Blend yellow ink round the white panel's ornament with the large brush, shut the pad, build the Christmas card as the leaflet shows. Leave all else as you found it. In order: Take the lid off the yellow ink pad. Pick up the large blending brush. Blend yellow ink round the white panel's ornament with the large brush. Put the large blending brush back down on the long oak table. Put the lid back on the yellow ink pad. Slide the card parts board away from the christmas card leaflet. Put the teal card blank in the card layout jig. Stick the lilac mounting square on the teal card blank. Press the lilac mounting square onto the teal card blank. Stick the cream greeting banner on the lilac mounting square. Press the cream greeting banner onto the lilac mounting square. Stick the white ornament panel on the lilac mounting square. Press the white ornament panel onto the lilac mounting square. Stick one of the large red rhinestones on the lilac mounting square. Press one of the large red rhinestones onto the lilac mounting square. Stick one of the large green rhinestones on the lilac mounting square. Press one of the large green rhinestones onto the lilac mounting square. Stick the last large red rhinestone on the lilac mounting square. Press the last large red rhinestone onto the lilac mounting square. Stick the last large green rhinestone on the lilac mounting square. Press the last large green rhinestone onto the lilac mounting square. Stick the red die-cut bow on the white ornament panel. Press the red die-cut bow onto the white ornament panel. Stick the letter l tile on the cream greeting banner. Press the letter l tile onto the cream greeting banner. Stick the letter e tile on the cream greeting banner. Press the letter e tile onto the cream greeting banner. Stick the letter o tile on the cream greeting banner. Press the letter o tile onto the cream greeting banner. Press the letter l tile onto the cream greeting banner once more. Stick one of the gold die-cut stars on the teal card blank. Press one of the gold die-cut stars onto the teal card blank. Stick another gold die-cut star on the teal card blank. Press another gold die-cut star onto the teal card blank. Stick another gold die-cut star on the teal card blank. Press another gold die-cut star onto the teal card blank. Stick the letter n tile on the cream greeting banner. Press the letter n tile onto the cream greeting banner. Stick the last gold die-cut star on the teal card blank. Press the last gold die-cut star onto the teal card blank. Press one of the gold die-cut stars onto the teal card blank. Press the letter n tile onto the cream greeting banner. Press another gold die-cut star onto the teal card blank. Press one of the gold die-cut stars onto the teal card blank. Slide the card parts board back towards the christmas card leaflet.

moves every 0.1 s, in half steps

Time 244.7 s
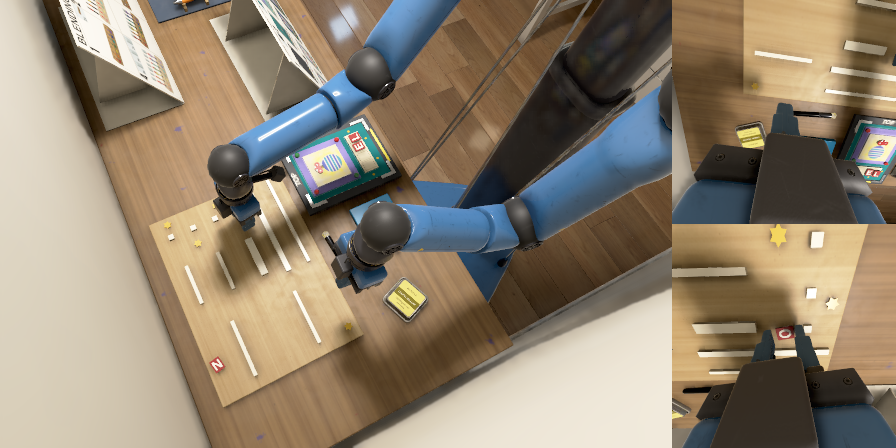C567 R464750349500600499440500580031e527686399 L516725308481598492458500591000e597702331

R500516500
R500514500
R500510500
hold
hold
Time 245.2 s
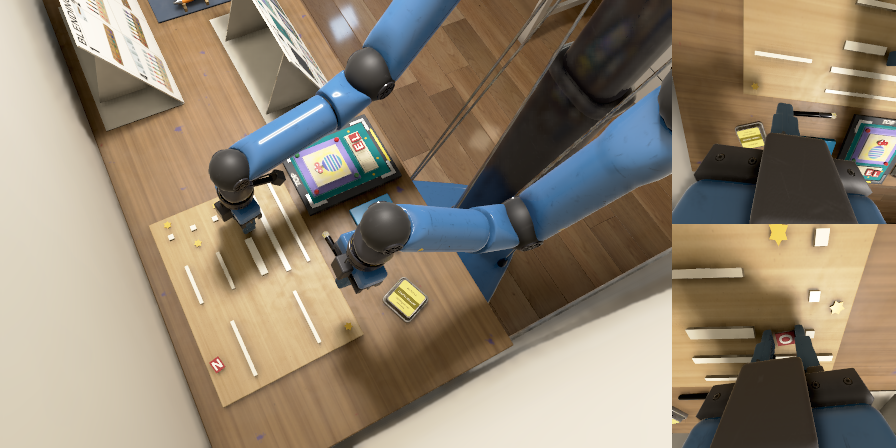C567 R464753349500600499440500580031e527686399 L516725308481598492458500591000e597702331

R502498501500500500488
hold
R500500500
hold
hold
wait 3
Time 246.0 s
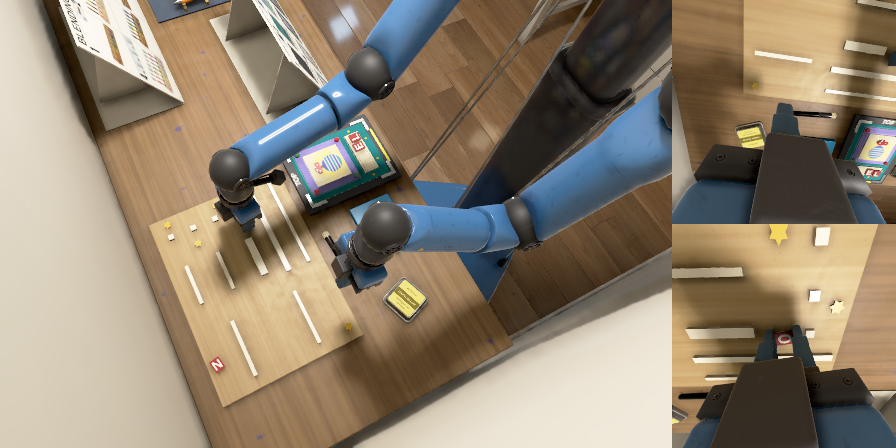C567 R464753349500600499440500580025e527686399 L516725308481598492458500591000e597702331

R504470502500498500500
R512444508500494500500
R541450525501476498500
R570472542501460498500
R586488552500452500500
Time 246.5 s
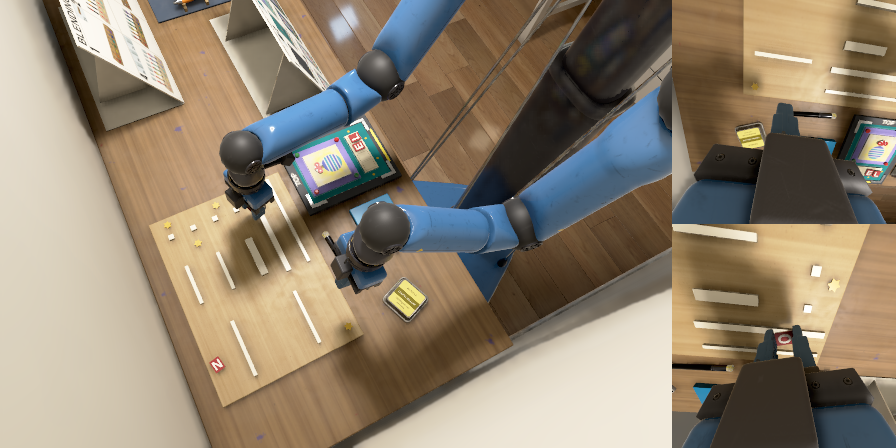C567 R472744354500600499427501569025e535693404 L516725308481598492458500591000e597702331

R588494556500448500500
R590498557503448499500
R589500554503448499500
R589500554501446498500
R591498555501446498500
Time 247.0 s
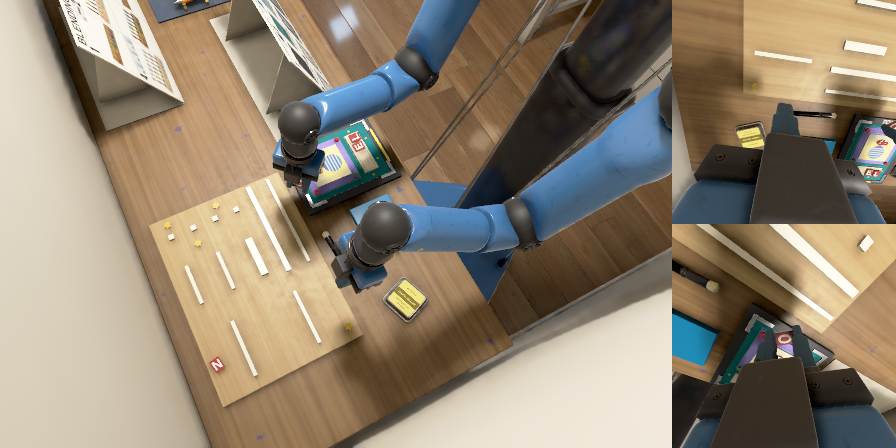C567 R496743370500600499403500526025e555703420 L516725308481598492458500591000e597702331

R591498555501448498500
R591498555501448498500
R589498554501448498500
R587498553501450498500
R577498548500454500500
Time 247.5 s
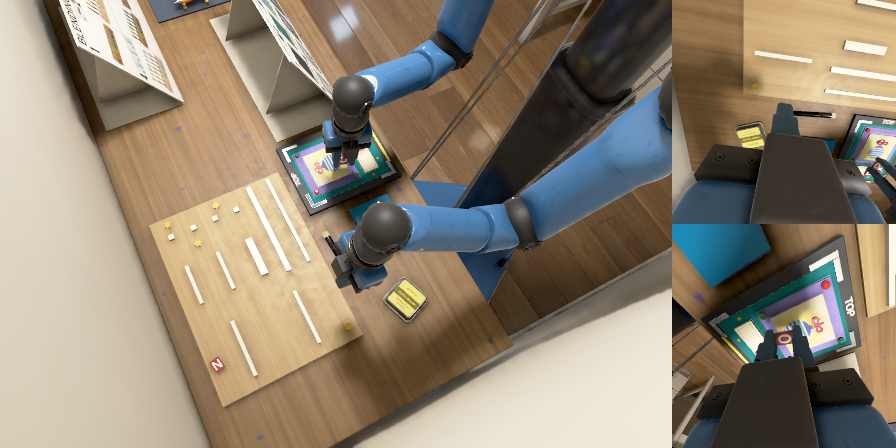C567 R520742385500600499403500477025e576706438 L516725308481598492458500591000e597702331

R563498539500462500500
R546498528501474498500
R530500520501482498500
R515500510
R504500502500498500500
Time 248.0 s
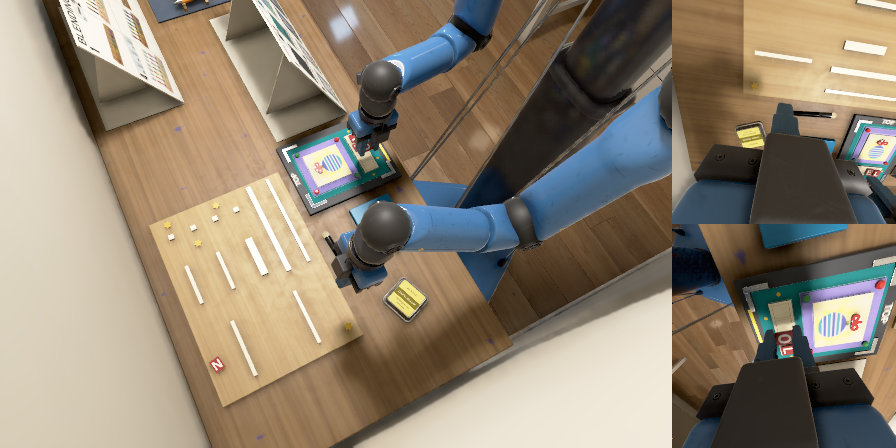C567 R531741392501600500411501455025e585704447 L516725308481598492458500591000e597702331

hold
R500500500
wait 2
R499526502
R500550504500498500500
R500544504
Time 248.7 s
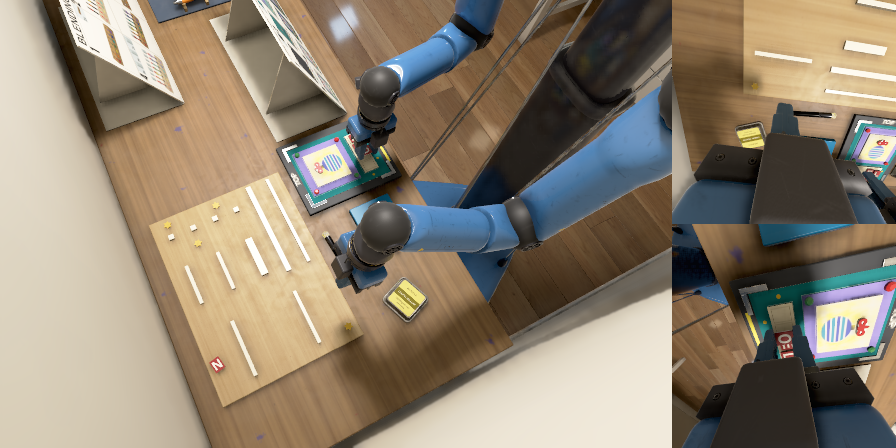C567 R531747392501600500411501454025e586703448 L516725308481598492458500591000e597702331

R499524502
R500512500
R501506498500500500510
R501502498500500500506
hold
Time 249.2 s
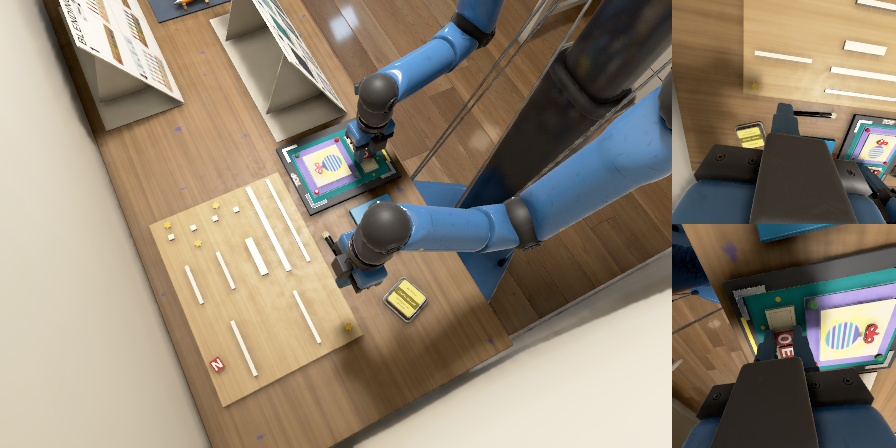C567 R531751392501600500411501454032e587703449 L516725308481598492458500591000e597702331

hold
R500498500
R500488500
R502480501
hold
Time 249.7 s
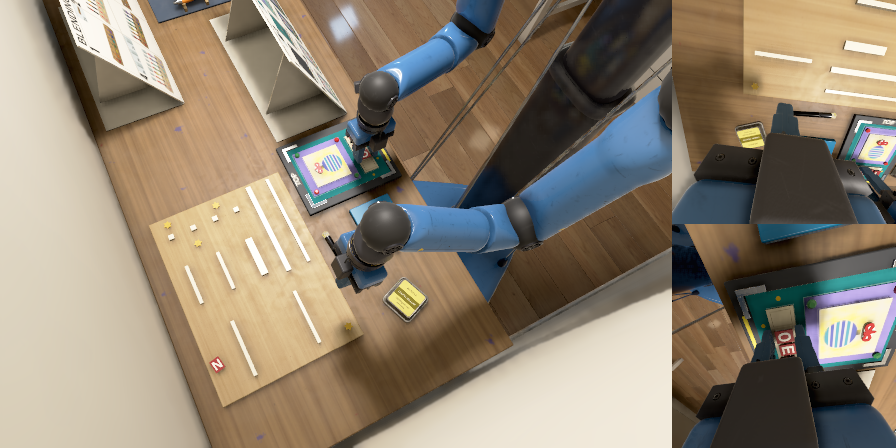C567 R531749392501600500411501454031e587703449 L516725308481598492458500591000e597702331

R500496500
R500500500500500500481
hold
hold
hold
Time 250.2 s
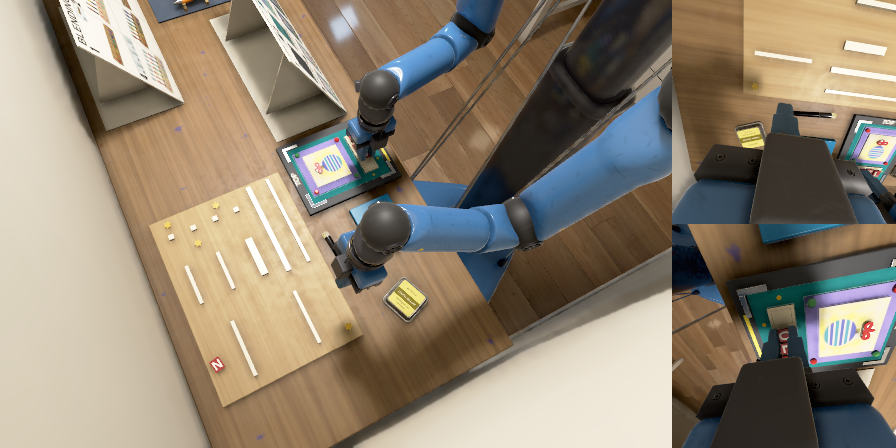C567 R531748392501600500411501454012e587703449 L516725308481598492458500591000e597702331

hold
hold
hold
R499508502
R499514502
R500512500
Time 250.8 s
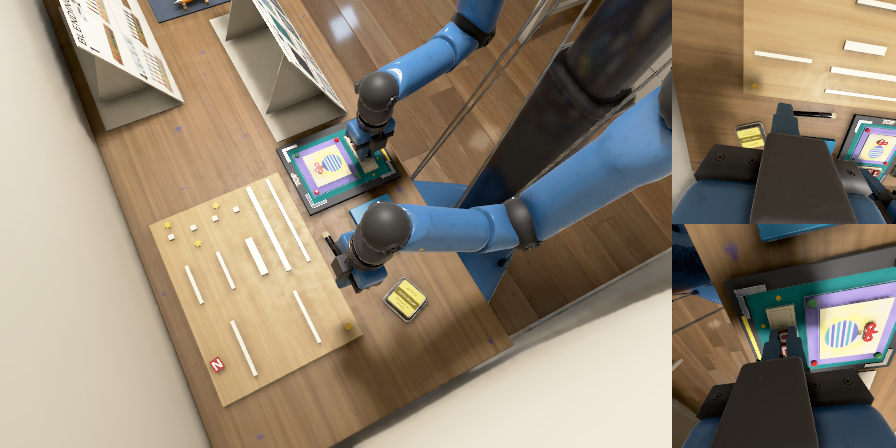C567 R531750393501600500411500454012e587703449 L516725308481598492458500591000e597702331

hold
hold
hold
R497490505500500500522
R493476514
R487476529
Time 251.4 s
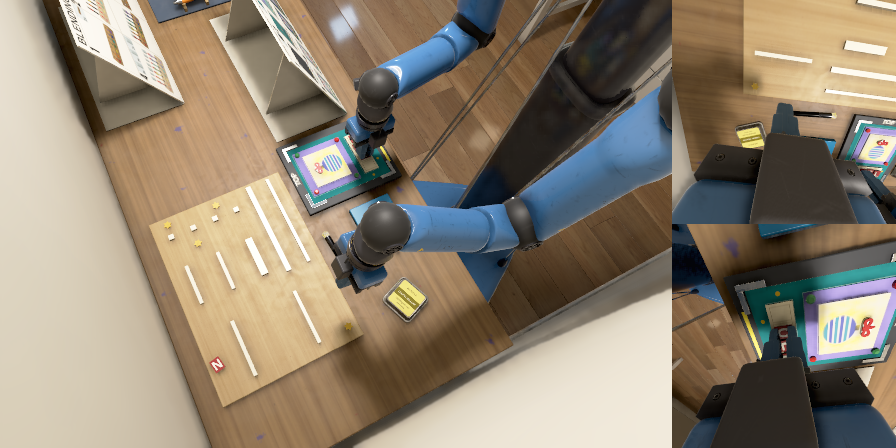C567 R530747394501600500411500454012e587703449 L516725308481598492458500591000e597703331

R481486542
R477492549
R476494546502500501500
R485496526
R494498508
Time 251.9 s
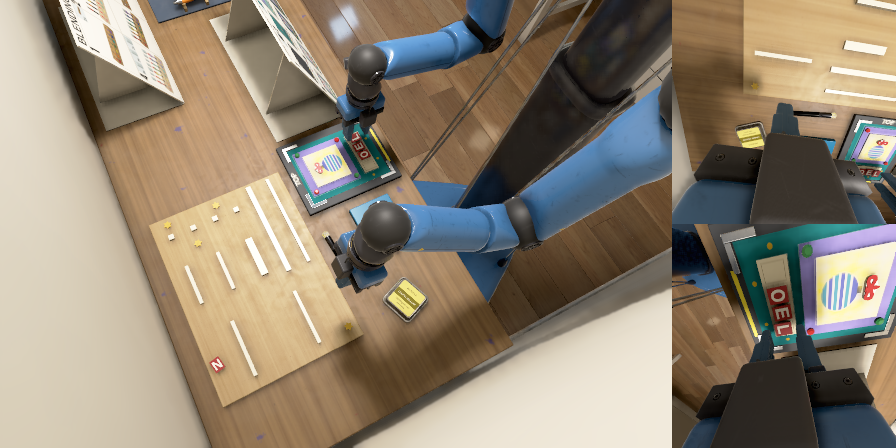C567 R525745405501600500411500454034e592703446 L516725308481598492458500591000e597702331

hold
hold
hold
hold
hold
R501514498499500502500
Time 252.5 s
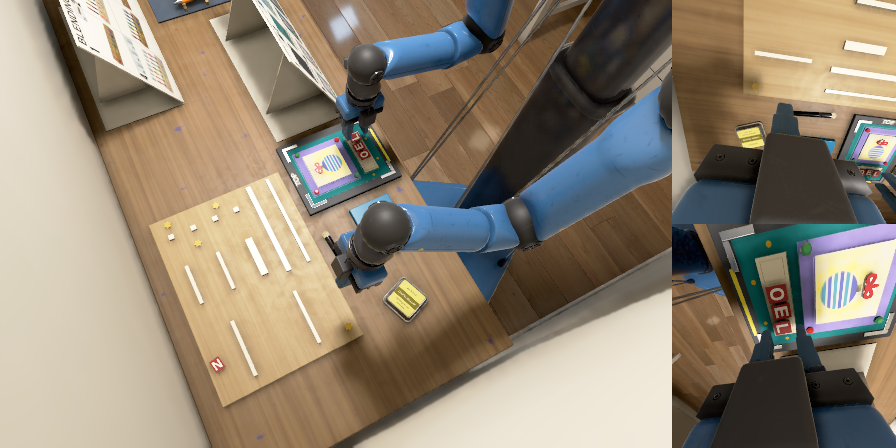C567 R525745405500600500411500454034e591703446 L516725308481598492458500591000e597702331

R503526499
R502524501
R502516501
R502510501
R500506500
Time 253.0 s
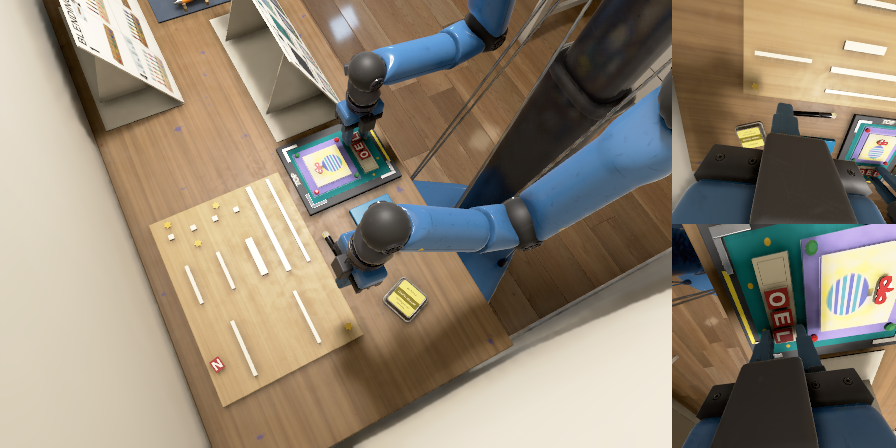C567 R525751405500600500411500454034e593702447 L516725308481598492458500591000e597702331

hold
hold
R500498500500500500492
hold
R498500499
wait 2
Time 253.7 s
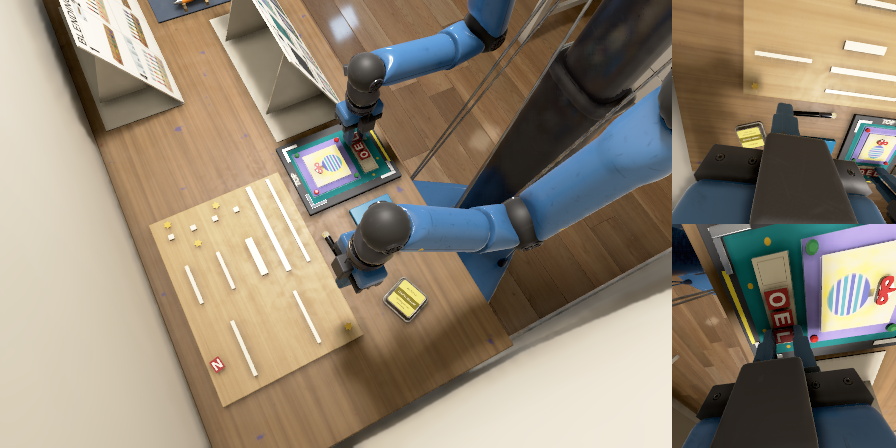C567 R525751405500600500411500454026e593702447 L516725308481598492458500591000e597702331

hold
hold
hold
hold
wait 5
R500498500500500500505
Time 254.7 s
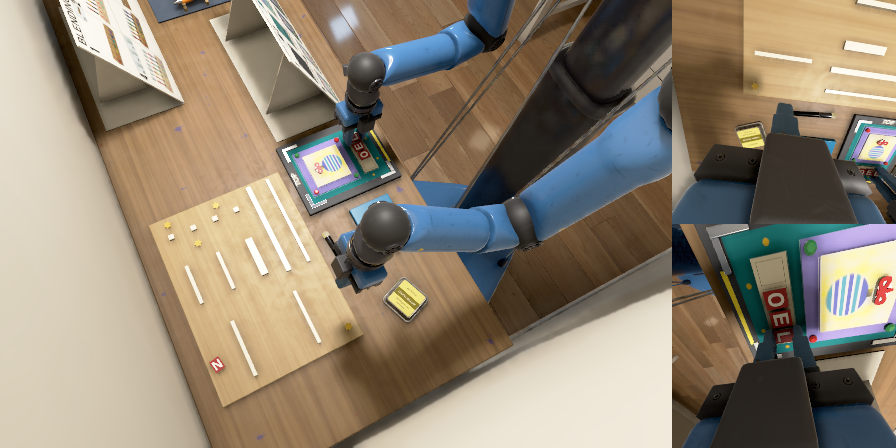C567 R525751405500600500411500454026e593702447 L516725308481598492458500591000e597702331

hold
hold
hold
hold
hold
R500496500
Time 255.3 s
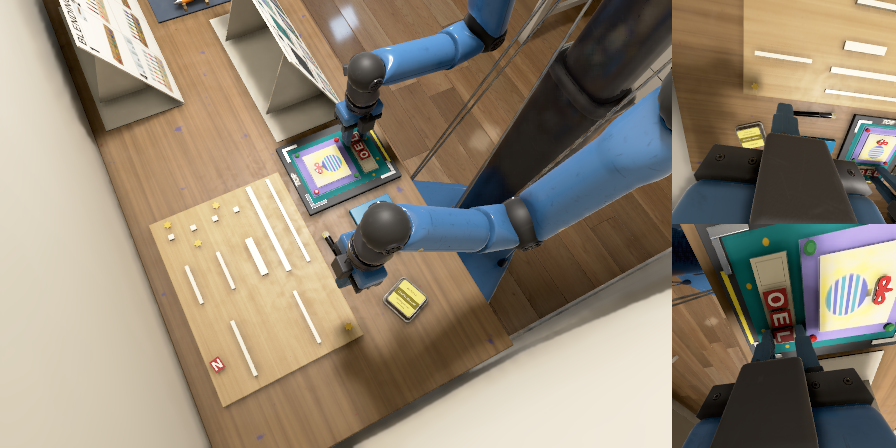C567 R525751405500600500411500454031e593702447 L516725308481598492458500591000e597702331

R500488500
R502484501500500500481
hold
hold
hold
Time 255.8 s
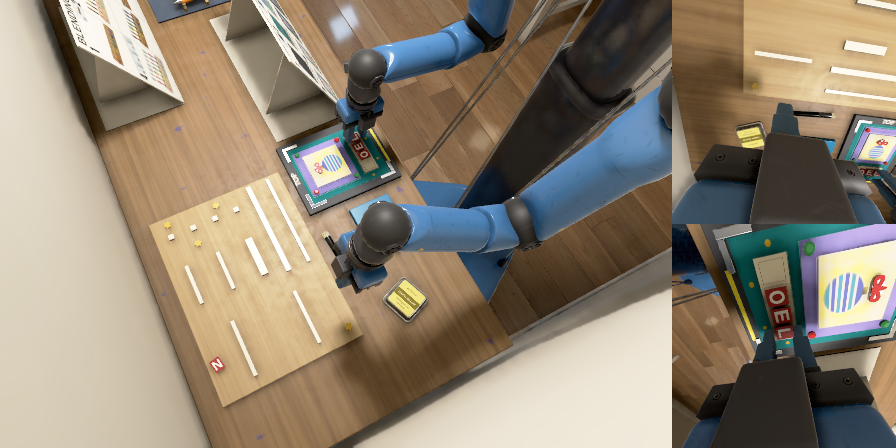C567 R525748405500600500411500454020e592702447 L516725308481598492458500591000e597702331

hold
hold
R500504500
R498514504
R498516504
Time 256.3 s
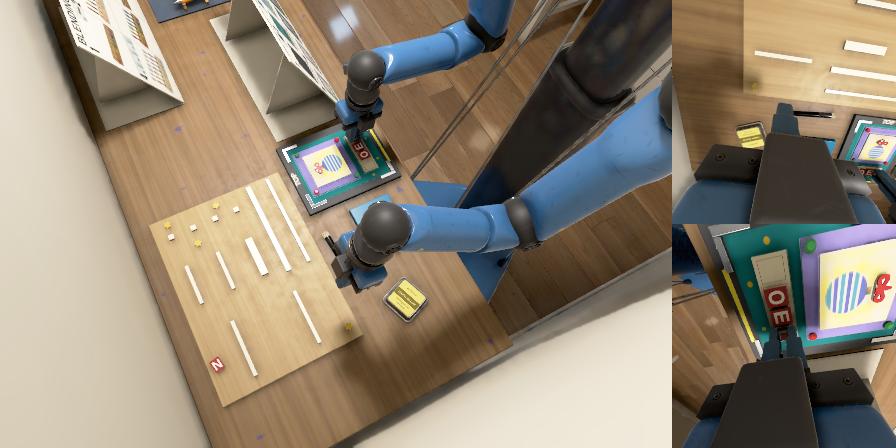C567 R525750405500600500411500454012e593702446 L516725308481598492458500591000e597702331

hold
R499506502
hold
hold
R494474499501504503516
R481444493504510506500
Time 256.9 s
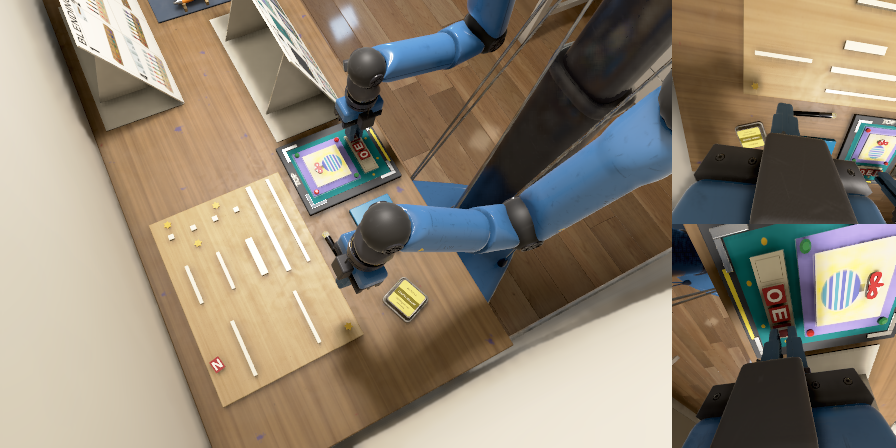C567 R524746405498600500410499456012e592702446 L516725308481598492458500591000e597702331

R455440477504524513500
R430454460506534519500
R419474448505534516500
R417490442501530512500
R418500440498524508500
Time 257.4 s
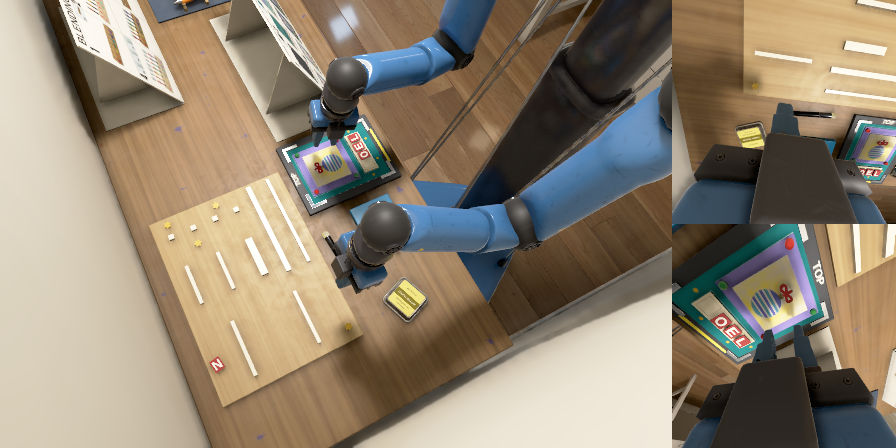C567 R504738392486599506402487483028e575706436 L516725308481598492458500591000e597702331

R418506440497520505500
R420510441499518502500
R419510443497514501500
R418510445496512498500
R417510447495512497500
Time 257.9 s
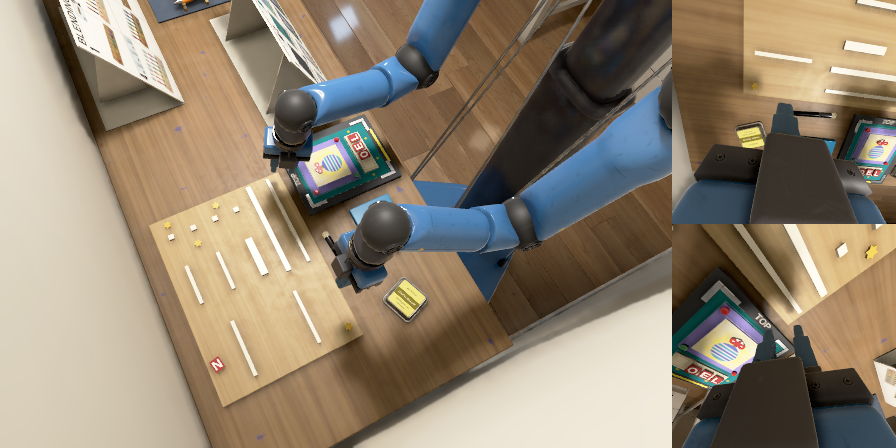C567 R482741376487599506401487498028e554703420 L516725308481598491458500591000e597702331

R416510449496512496500
R415508450496510496500
R413504456495510493500
R413502460494510490500
R420498468493510492500
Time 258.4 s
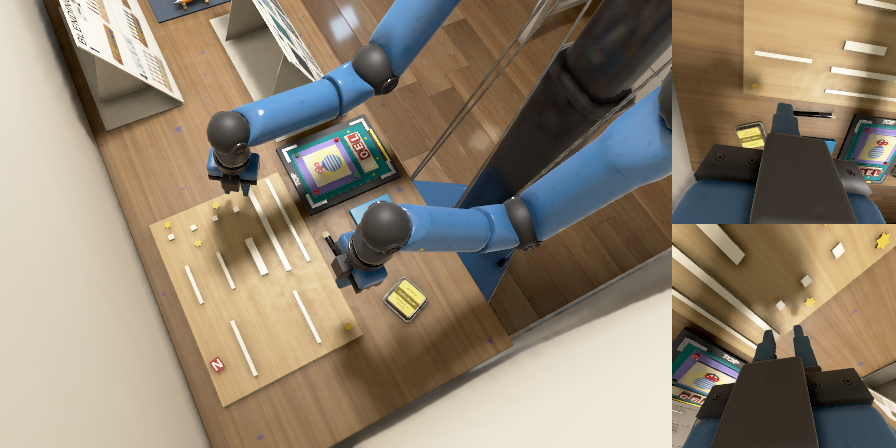C567 R458742363495600503401495509028e530691406 L516725308481598491458500591000e597702331

R433494477493510492500
R451494486495506493500
R469496491496504496500
R486498497
hold
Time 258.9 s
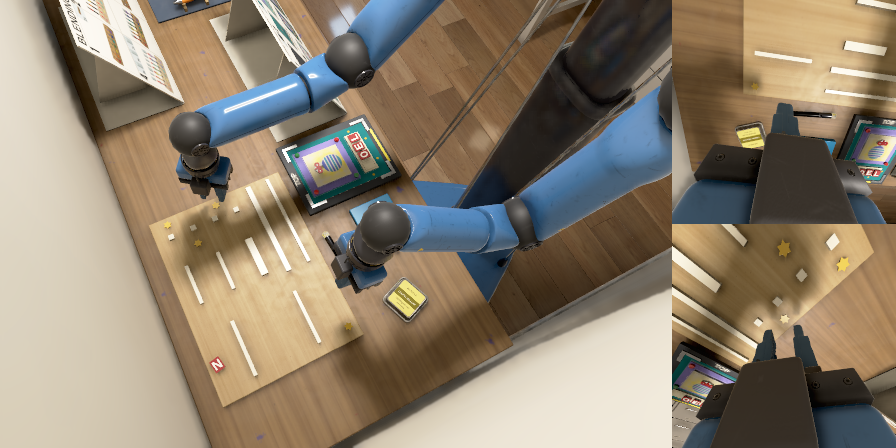C567 R448741360500600500401500514028e517680401 L516725308481598492458500591000e597702331

hold
hold
R500500500
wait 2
R499532502
R498562504500498500500
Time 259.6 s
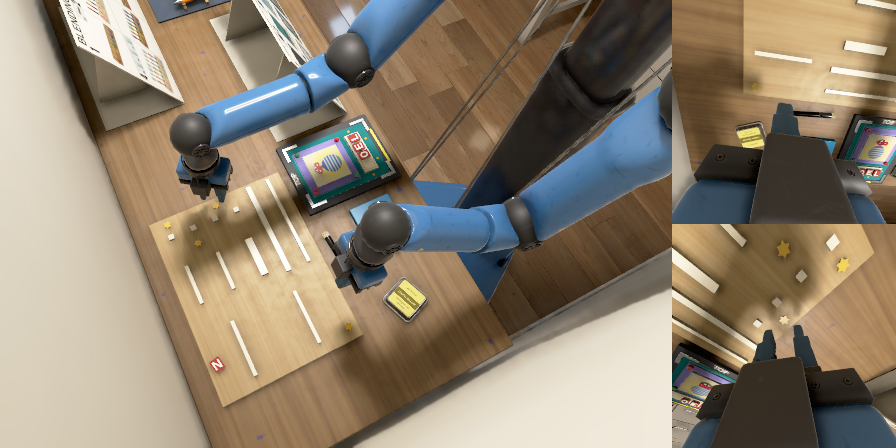C567 R448742360500600500401500514028e517680401 L516725308481598492458500591000e597702331

R498554504
R497528501
R500514500
R502510501
hold
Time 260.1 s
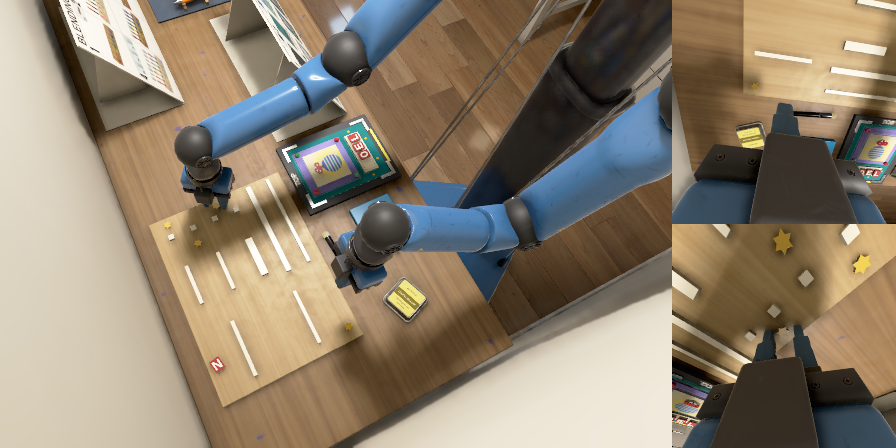C567 R448753360500600500401500513028e515678400 L516725308481598492458500591000e597702331

hold
R500500500500500500484
hold
hold
R501498498
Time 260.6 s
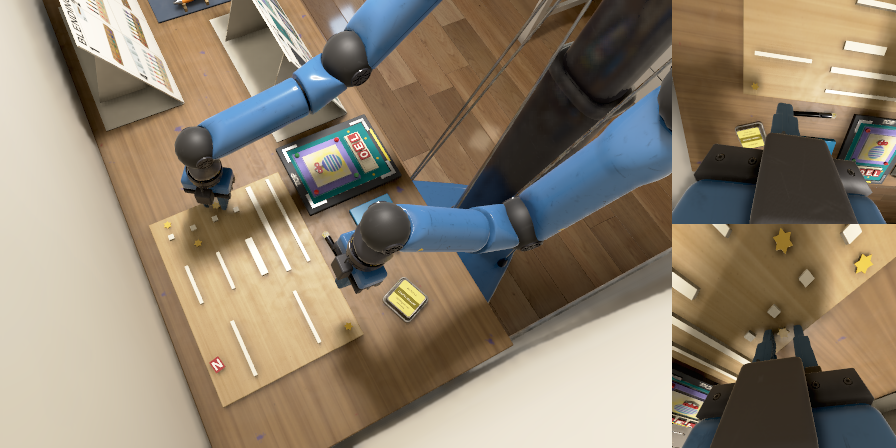C567 R448753360500600500401500513028e515678400 L516725308481598492458500591000e597702331

hold
hold
hold
hold
R503470499
R511442492498498504500
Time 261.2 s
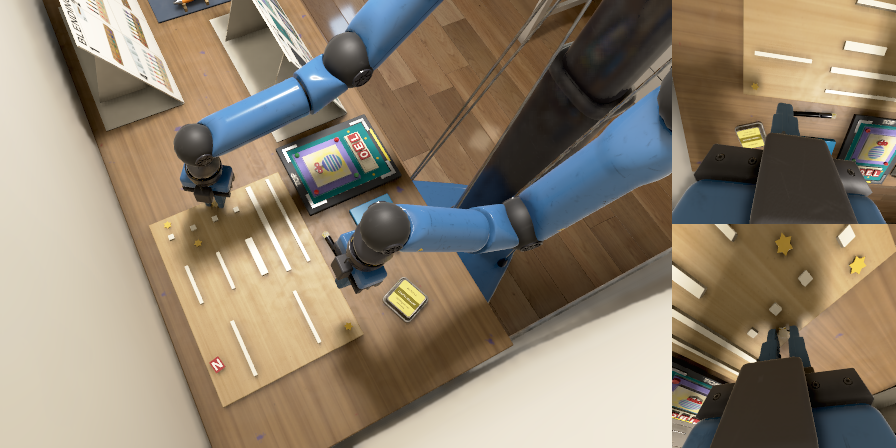C567 R448749360499600499401499513017e516679401 L516725308481598492458500591000e597702331

R537450472495494515500
R566470455491492522500
R587480461489490526500
R595482481488488523500
R598484505490486520500
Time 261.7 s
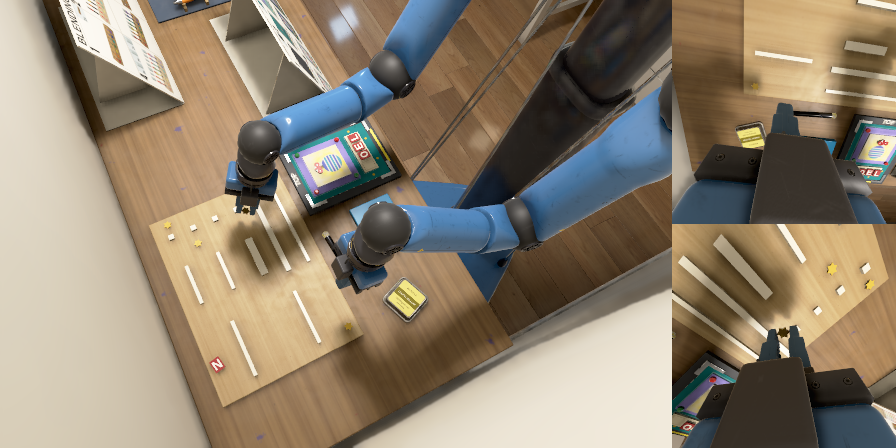C567 R466741352481598490402481506017e539696407 L516725308481598492458500591000e597702331

R594482527492484516500
R588482547496484512500
R581484561501484507500
R576490572504484504500
R569494580506484501500
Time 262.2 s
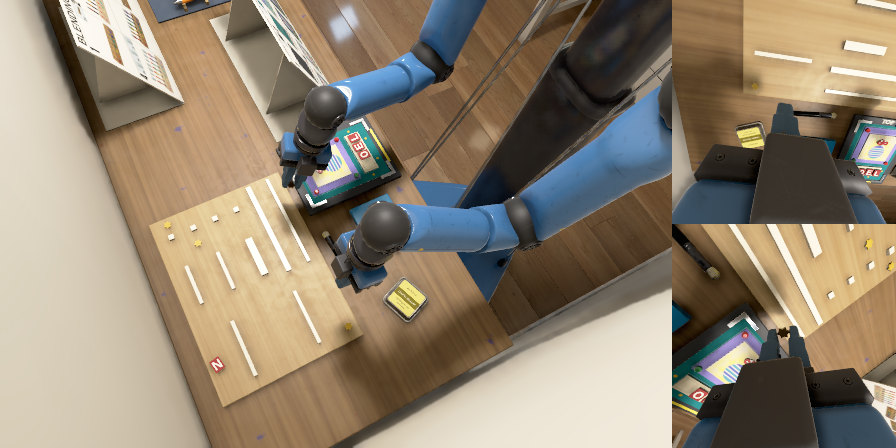C567 R489737366473595484405471492017e562705426 L516725308481598492458500591000e597702331

R565498584510482498500
R562502590513482496500
R560506593515482492500
R560510593515480488500
R560514593515480483500
